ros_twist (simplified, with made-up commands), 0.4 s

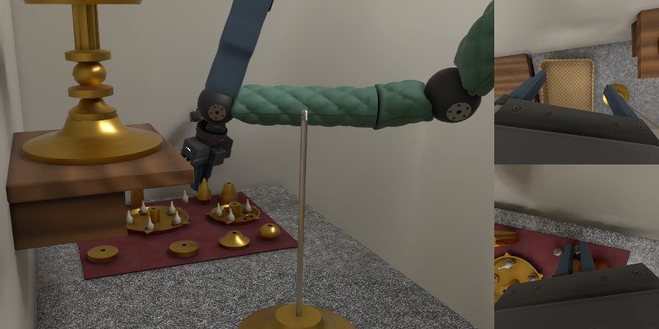R 723 -706 802, 18 -29 -94, -85 -53 0, 14. L 803 141 1155, 35 5 -93, -19 -97 -13, 110. Base. Camera 876 545 1205, -20 -94 -27, -98 21 0

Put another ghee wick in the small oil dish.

right_twist: {linear: {x: -0.034, y: 0.069, z: 0.152}, angular: {x: 0.00, y: 0.00, z: 0.00}}
right_gripper: {position: 0.012}
left_twist: {linear: {x: 0.000, y: 0.000, z: 0.000}, angular: {x: 0.00, y: 0.00, z: 0.00}}
left_gripper: {position: 0.110}
cmd_vel: {linear: {x: 0.000, y: 0.000}, angular: {z: 0.000}}
